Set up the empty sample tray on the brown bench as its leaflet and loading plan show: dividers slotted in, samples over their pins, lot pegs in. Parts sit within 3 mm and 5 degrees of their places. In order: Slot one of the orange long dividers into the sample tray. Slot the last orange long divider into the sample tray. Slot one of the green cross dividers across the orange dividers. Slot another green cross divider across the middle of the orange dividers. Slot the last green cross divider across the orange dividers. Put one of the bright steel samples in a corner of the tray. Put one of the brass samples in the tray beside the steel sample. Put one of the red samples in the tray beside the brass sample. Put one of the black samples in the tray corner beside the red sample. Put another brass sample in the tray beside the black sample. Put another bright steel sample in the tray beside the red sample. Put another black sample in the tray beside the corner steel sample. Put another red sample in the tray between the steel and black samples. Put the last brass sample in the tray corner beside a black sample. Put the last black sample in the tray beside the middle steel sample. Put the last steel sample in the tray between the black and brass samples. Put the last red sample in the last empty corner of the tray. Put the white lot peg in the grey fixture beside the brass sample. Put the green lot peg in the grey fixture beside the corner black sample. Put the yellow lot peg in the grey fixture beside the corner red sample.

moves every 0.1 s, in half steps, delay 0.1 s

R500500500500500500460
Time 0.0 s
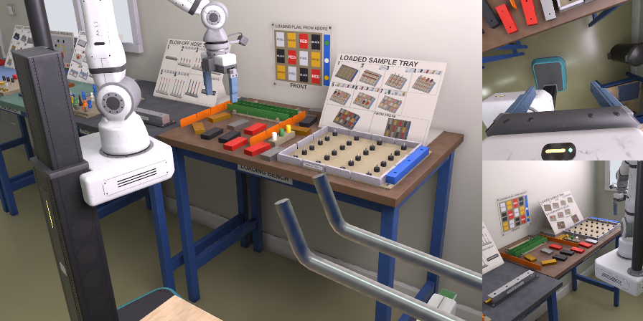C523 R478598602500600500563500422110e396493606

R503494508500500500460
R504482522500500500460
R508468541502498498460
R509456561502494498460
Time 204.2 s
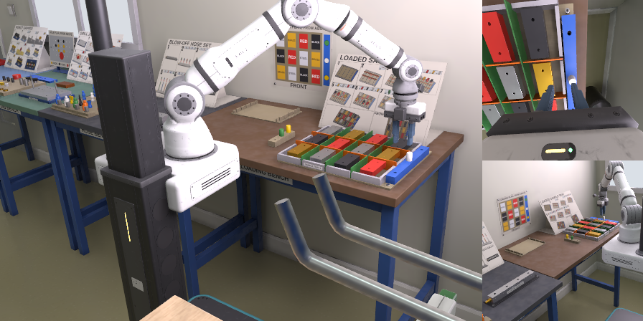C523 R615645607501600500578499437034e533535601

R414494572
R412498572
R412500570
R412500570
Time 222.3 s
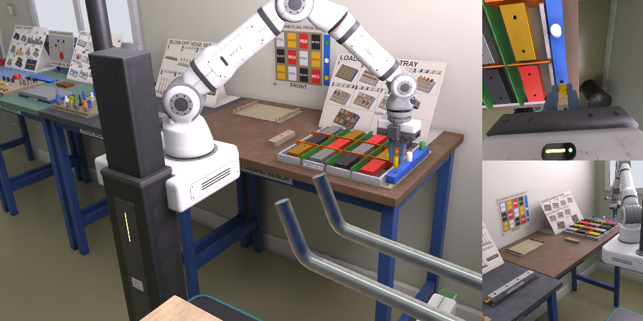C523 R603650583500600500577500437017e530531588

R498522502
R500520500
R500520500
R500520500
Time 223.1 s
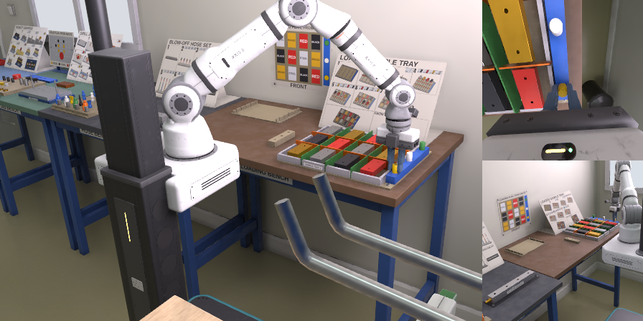C523 R603657583500600500577500437017e533535588

hold
R500500500
hold
hold
hold
R500500500500500500517
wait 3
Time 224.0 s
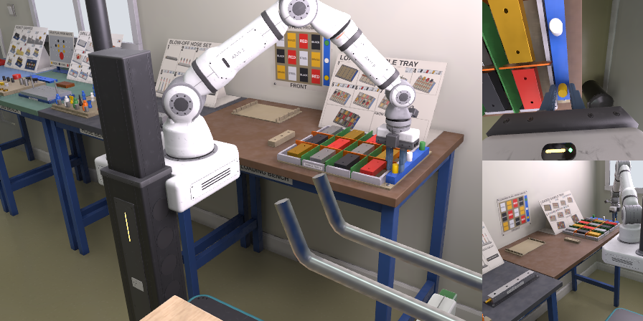C523 R603657583500600500577500437030e533535588

hold
hold
R500492500
R500476500
R498454500
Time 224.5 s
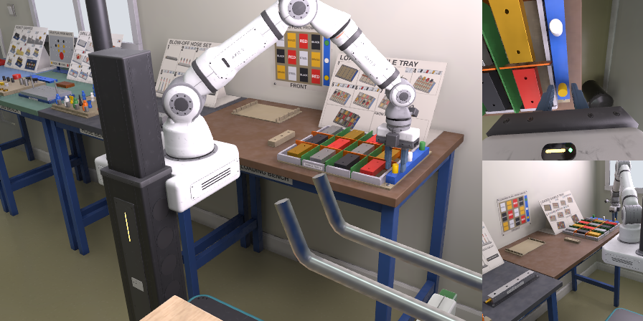C523 R603656583500600500577500437034e532534588

R492426501
R482404500
R466398501
R450404502
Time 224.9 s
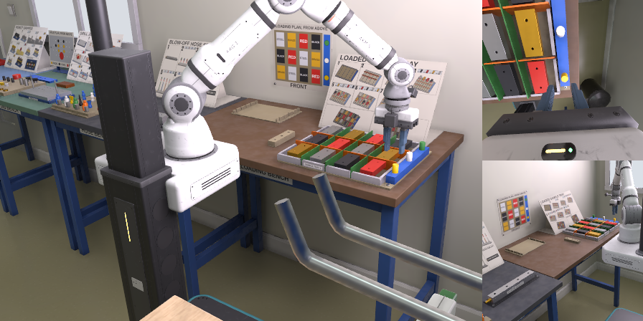C523 R601641583501600500577500437034e526526588

R436420504
R430438504
R436458504
R452476502
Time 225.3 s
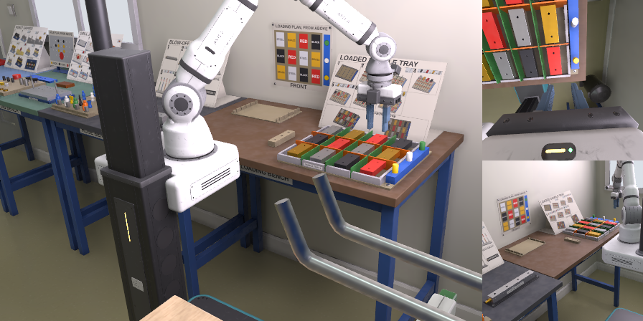C523 R587622584501600500577499437034e510512589

R468488501
R480492502
R490496501
hold
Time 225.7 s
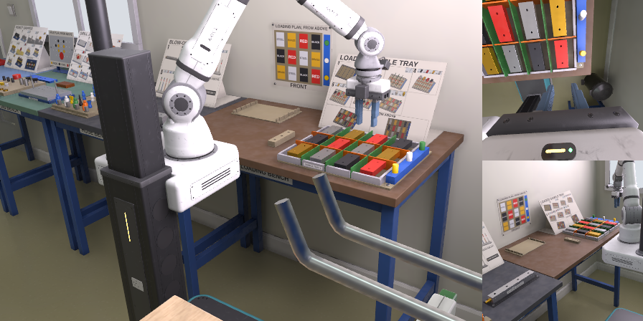C523 R580620585501600500577500437034e503507589

R500500500
hold
hold
hold
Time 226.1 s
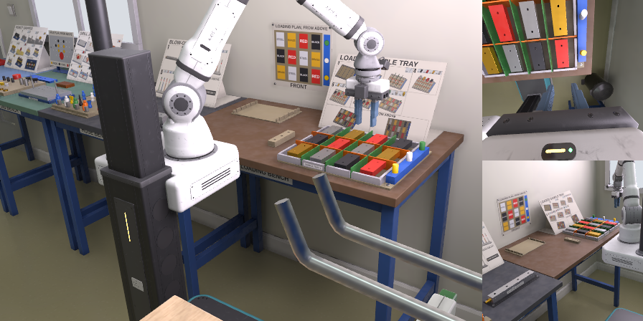C523 R580620585500600500577500437034e503507589

hold
hold
hold
hold
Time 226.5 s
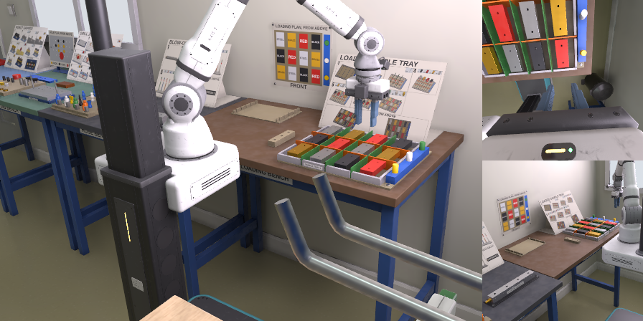C523 R580620585500600500577500437034e503507589

done
